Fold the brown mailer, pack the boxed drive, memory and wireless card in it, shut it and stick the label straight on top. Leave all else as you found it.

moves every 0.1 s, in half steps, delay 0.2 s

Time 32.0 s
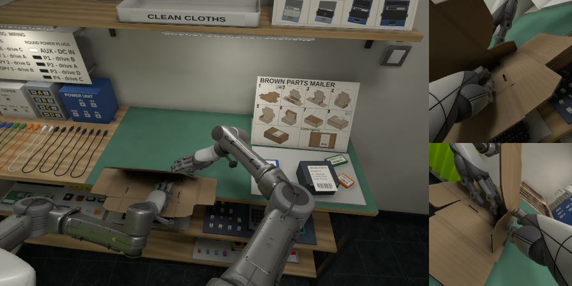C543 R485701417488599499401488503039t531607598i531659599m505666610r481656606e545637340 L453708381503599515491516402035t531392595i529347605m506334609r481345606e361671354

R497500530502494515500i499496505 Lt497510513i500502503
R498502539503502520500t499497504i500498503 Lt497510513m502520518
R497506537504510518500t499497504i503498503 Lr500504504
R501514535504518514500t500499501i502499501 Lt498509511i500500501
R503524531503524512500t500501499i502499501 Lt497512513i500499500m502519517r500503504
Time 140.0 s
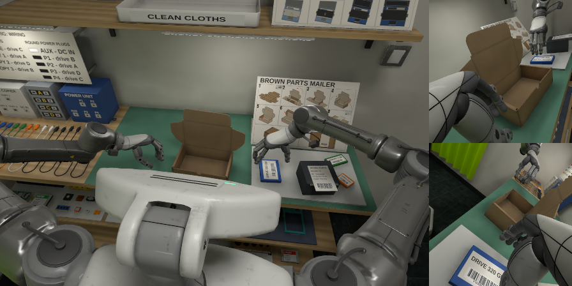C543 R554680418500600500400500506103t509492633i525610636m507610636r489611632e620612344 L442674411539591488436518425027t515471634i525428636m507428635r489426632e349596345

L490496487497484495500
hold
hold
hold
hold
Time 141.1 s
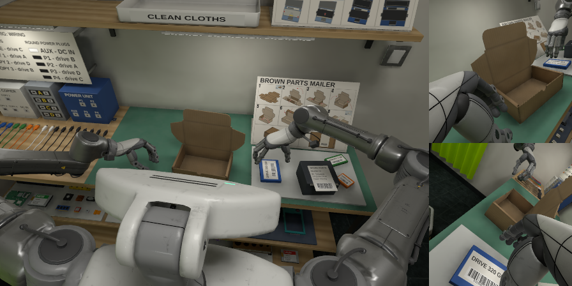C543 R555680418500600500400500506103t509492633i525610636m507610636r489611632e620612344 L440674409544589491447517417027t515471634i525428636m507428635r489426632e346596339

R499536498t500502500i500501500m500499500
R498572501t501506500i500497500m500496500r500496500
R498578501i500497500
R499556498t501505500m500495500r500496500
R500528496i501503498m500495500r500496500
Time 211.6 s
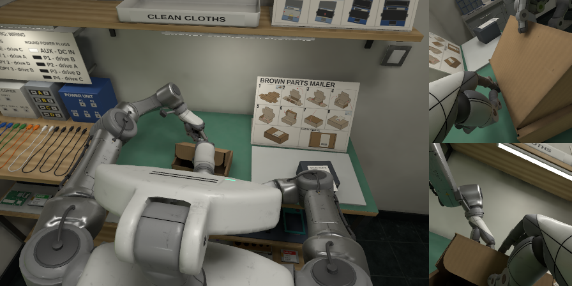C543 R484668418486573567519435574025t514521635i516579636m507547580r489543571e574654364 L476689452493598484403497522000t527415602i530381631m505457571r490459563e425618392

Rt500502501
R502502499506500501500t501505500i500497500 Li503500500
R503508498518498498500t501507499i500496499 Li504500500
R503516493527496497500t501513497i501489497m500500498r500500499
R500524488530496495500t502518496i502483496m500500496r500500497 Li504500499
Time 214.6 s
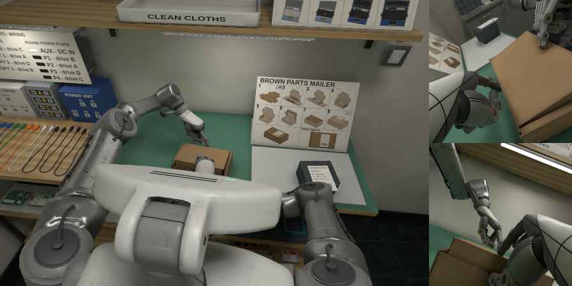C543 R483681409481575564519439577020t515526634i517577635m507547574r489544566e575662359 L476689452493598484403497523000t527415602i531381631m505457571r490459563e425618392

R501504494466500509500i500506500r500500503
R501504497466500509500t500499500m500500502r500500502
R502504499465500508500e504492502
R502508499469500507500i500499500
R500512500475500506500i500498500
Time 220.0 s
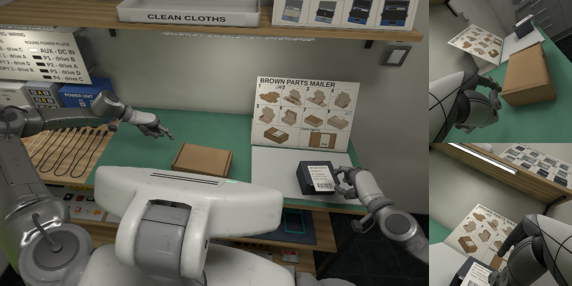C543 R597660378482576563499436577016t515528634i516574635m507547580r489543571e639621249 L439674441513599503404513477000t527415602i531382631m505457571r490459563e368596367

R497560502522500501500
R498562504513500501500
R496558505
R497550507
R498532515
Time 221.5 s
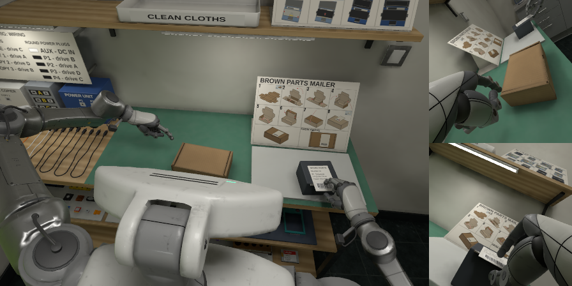C543 R596679383482566573500426567010t516533634i516571635m507547580r489543571e621670246 L439674441513599503404513477000t527415602i531382631m505457571r490459563e368596367

Rt501504500
Rt501504500i501495500
Rt501504500i500496500
Rt501504500i500496500
Rt501504500i500495500
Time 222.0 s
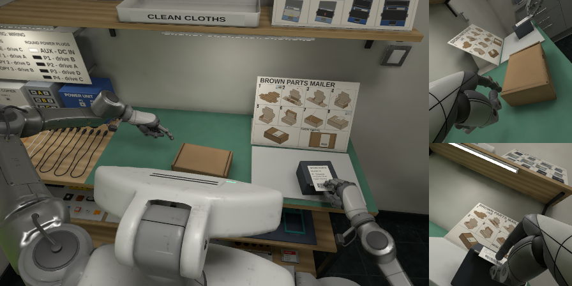C543 R596679383482566573500426567001t517539634i517565635m507547580r489543571e621670246 L439674441513599503404513477000t527415602i531382631m505457571r490459563e368596367

Rt500504500i500495500
Rt501504500i501495500
Rt500507497i501492497
Rt503524489i505476488m500500497r500500498
Rt505538479i508463477r500500497
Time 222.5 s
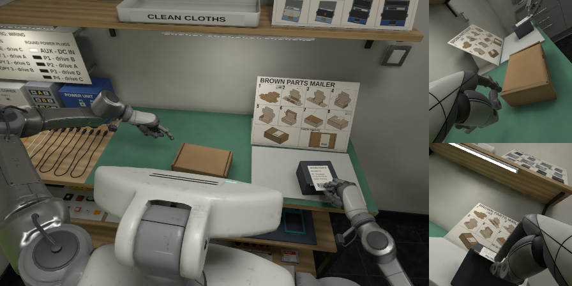C543 R596679383482566573500426567000t517542635i517560636m507547580r489543571e621670246 L439674441513599503404513477000t527415602i531382631m505457571r490459563e368596367

Rt505539476i509459473m500500496r500500497
Rt505537478i509460474m500500497r500500497
Rt504536479m500500497r500500497
Rt504535479m500500497r500500497
Rt504535479m500500497r500501497
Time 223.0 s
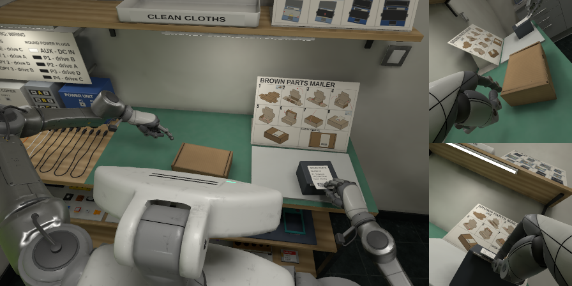C543 R596678383482565574500425566000t518547632i518559635m507547575r489544567e620671246 L438674441513599503404513477000t527415602i531382631m505457571r490459563e368596367

Rt504535479m500500497r500501497
R499502498t504535479m500500497r500501497
R500480500t504535479m500500497r500501497
R499454503t504535479i509459473m500500497e575390522
R499428503494500499500t504534479m500501497r500501499e597334534
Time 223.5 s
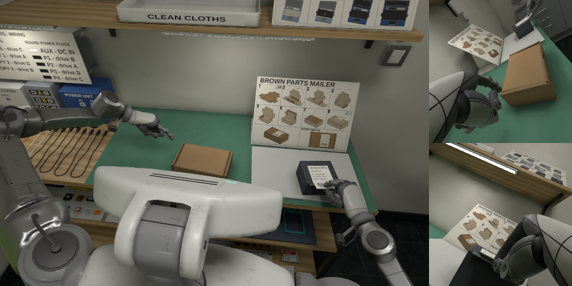C543 R596677384482565574500425566000t518548632i518559635m507547571r489545562e622668246 L438674441513599503404513477000t527415602i531382631m505457571r490459563e368596367

R498412501493500500500t503533480r500501499e589308544
R496406505488500500500t503532481e568296552
R487402510487500499500t503532481
R468420520492502498500t503532481
R450446526497504499500t503531481
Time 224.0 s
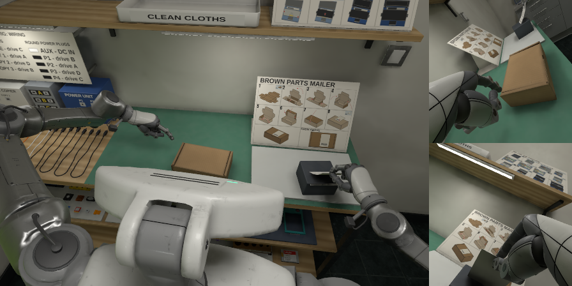C543 R595656385482571568500431572000t519549631i518559635m507548568r489546560e641621257 L439674441513599503404513477000t527415602i531382631m505457571r490459563e368595367

R444470528504506500500t503531481e508468573
R443486526506506499500t503531482e509540560
R439498526507506500500t502531482e504596563
R426502532507506500500t502531482e498624579
R408504538509506499500t502531482e485636604
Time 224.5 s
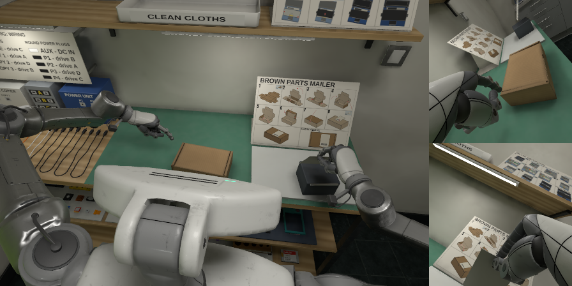C543 R582649393485570570503430571000t519549631i518559635m507548568r489546560e643616274 L439674441513599503404513477000t527415602i531382631m505457571r490459563e368595367

R395506540511506498500t502531482i509459473e469636621
R390504538513506499500t502531482e450630628
R390506531513506499500t502531482i509459472e432622625
R391504526513506499500t502531482e418612617
R389506522513506499500t502531482e406602610
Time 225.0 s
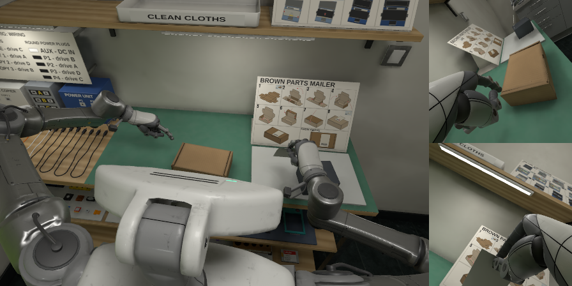C543 R557650404490563577506423564000t519549631i518559635m507548568r489546560e634649303 L438674441513599503404513477000t527415602i531382631m505457571r490459563e368596367

R392508523513506499500t502531482e398590601 L501498497
R392508523513506499500t502531482e392578591
R392508520513506499500t502531482e390566580
R392510520515506498500t502530482e390554569
R394514519515506498500t502530483e389546560
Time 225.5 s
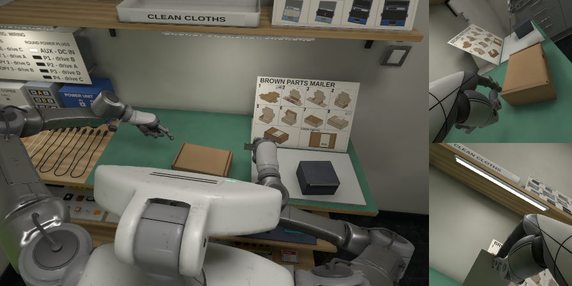C543 R528652411496554584509416554000t519549631i518559635m507548568r489546560e608672328 L438674441513599503404513477000t527415602i531382631m505457571r490459563e368595367

R393516517515506498500t502530483e391536552
R393518517515504498500t501530483e394530545
R395518516517504497500t501530483e395522540
R400526517515504498500t501530483e400518532
R412544517517504497500t501530483e414514521
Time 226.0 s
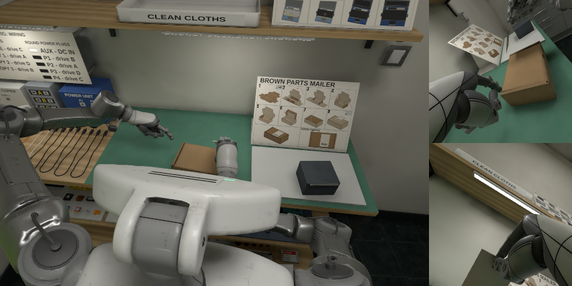C543 R500656417503541591509409541000t519549631i518558635m507548568r489546560e579681341 L438674441513599503404513477000t527415602i531382631m505457571r490459563e368595367

R430562516517504497500t501530483e430514508
R459548509512502497500t501530483i509459471
R485520502t501530483
Rt501530483
Rt501530483
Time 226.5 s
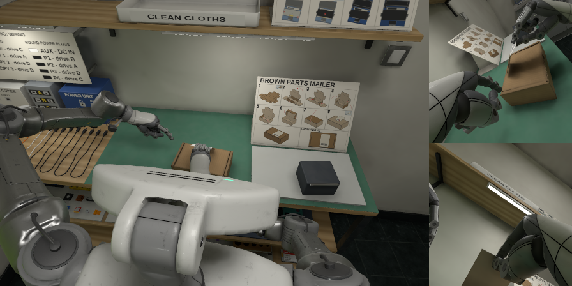C543 R485666420507530595508405530000t519549631i518558635m507548568r489546560e564684344 L438674441513599503404514477000t527415602i531382631m505457571r490459563e368595367

Rt501530483
Rt501530483
R504498500t501530483
Rt501530483
R504498500t501530483
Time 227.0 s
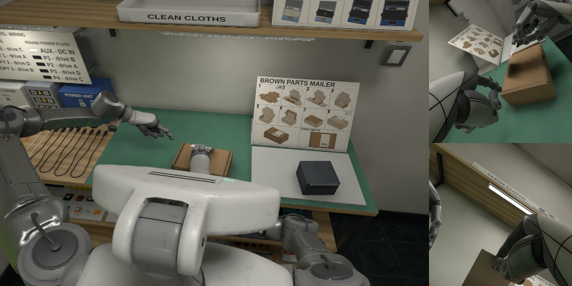C543 R485666421506531595508405530000t519549631i518558635m507548568r489546560e565684344 L438674441513599503404514477000t527415602i531382631m505457571r490459563e368595367

Rt501530483i509458471
Rt500530484
Rt500529484
Rt500530483 L508496497
R503496498t500530483 L518496496
R504494500t500530483 L529496494
R506494501t500529483i509458470 L532494494
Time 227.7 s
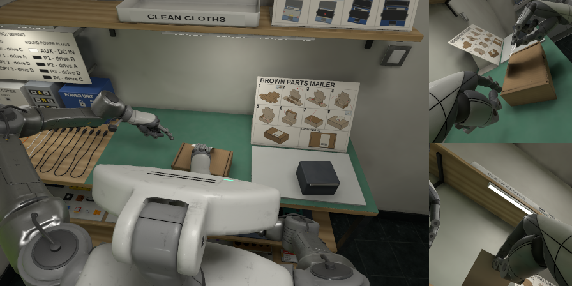C543 R485666421506531595508405530000t519549632i518558635m507548568r489546560e565684344 L439674441513599503404514477000t527415602i531382631m505457571r490459563e368595368

R504498500t500529483 L534494493
R502508499t500529483 L531494493
R501518494494500501500t500529483 L531496493
R500524488482500504500t500529484 L531496493
R498524482472500508500t500529484 L532496492
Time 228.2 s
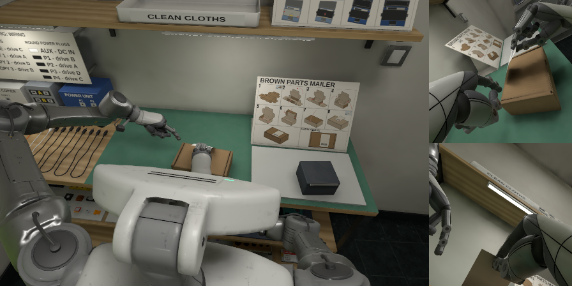C543 R486667421506531595508405531000t519549631i518558635m507548568r489546560e565685343 L447673440513599503404513476000t527415602i531382631m505457571r490459563e371594370

R496524482466500509500t500529484e485518483 L532494494
R497524483466500509500t500529484e484514486 L526494496
R499526487465500508500t500529484 L514496496
R501522490471502506500t500529484
R500510493t500529484
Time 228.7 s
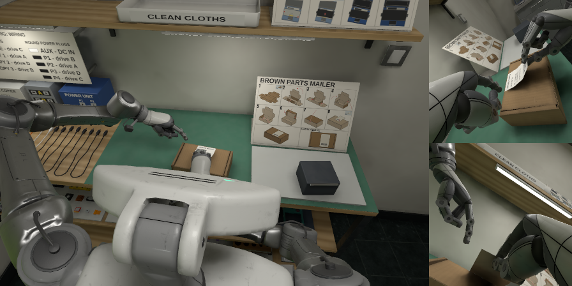C543 R485675417503555583514417554000t519549632i518558635m507548568r489546560e562689339 L454673439513599503404513477000t527415602i531382631m505457571r490459563e374593372

R501500494496500500500t500529484
Rt500529484
Rt500529484
Rt500529484
Rt500529484
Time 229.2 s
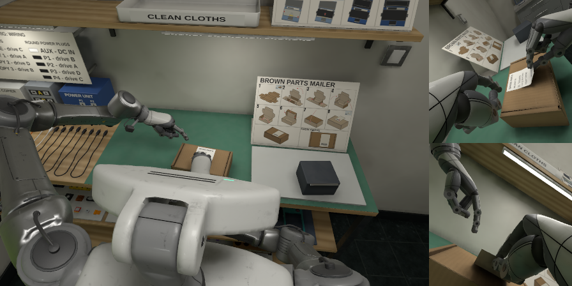C543 R485678416502564577516424563000t519549632i518558635m507548568r489546560e561690337 L454673439513599503404514477000t527415602i531382631m505457571r490459563e374593372

Rt499529484i509458469 L503498498
Rt499529484 L506498499
Rt499529484
Rt499529484
Rt499529484
Rt499529484 L505498497
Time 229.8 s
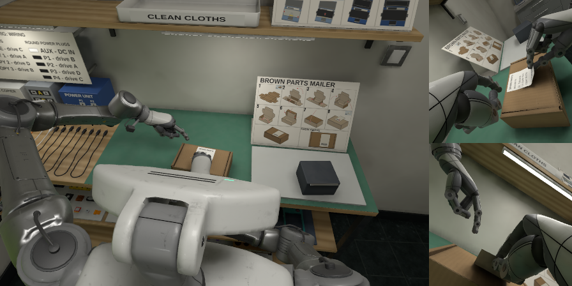C543 R485678416502564577516424562000t519549632i518558634m507548568r489546560e561690338 L454673439513599503404513477000t527415602i531382631m505457571r490459563e374593372

Rt499528484 L533508489
Rt499528484 L568520481
Rt499528484 L585534478
Rt499529484i509458469 L577544480
Rt499529484 L550548483
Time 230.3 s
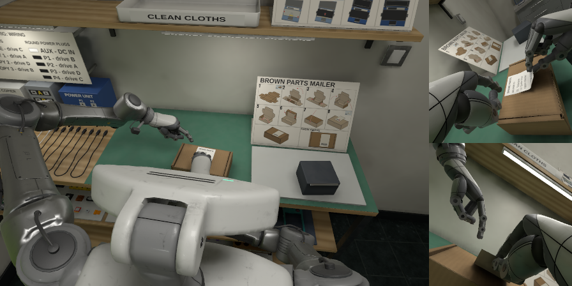C543 R485678416502563577516423562000t518549632i518558634m507548568r489546560e561690337 L463676437513599503404513477000t527415602i531382631m505457571r490459563e379595376

Rt499529485 L526546489
Rt499528485 L509540492
Rt499528485 L503534493
Rt499529484 L499528494
Rt499529484
